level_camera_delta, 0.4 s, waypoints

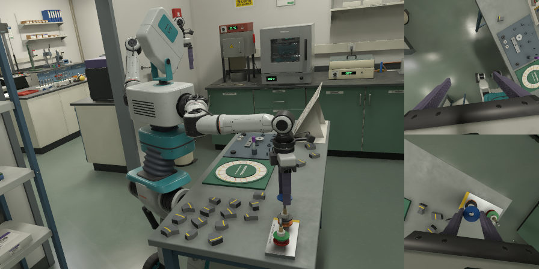R 217 568 946, 0 100 0, -3 0 -100, 49. L -138 242 2001, 0 100 0, 72 0 -69, 128. Base. Camera 1519, -3 32 95, 100 10 0

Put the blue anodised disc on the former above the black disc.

R500529501500500500492 L500500500 B500500500
